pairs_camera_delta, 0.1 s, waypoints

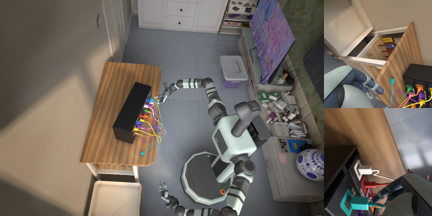R -66 -68 1888, -95 24 -19, 6 76 65, 12, tips 13 22 105, 13 57 106, 6 37 62, -9 34 55. L 4 509 1429, -24 -90 36, 56 -44 -70, 15, tips 12 -20 105, 13 -59 106, 6 -37 62, -8 -34 55. Base. Camera 1658, 5 -55 -83

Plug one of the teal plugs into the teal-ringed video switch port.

R: position x=-2 y=+3 z=+5 rotation rx=+16.8 ry=-6.6 rz=+0.9 grip=-9 thumb thumb_x=+0 thumb_y=+6 thumb_z=+0 index index_x=+0 index_y=-9 index_z=+0 middle middle_x=+0 middle_y=-1 middle_z=-1 ring ring_x=+0 ring_y=+0 ring_z=+0 | L: position x=+1 y=+1 z=+0 rotation rx=-0.1 ry=-0.1 rz=+0.0 grip=+1 thumb thumb_x=+0 thumb_y=+0 thumb_z=+0 middle middle_x=+0 middle_y=+0 middle_z=+1 ring ring_x=+0 ring_y=+0 ring_z=+0 | base forward=+0 left=+1 turn_left=+0.0
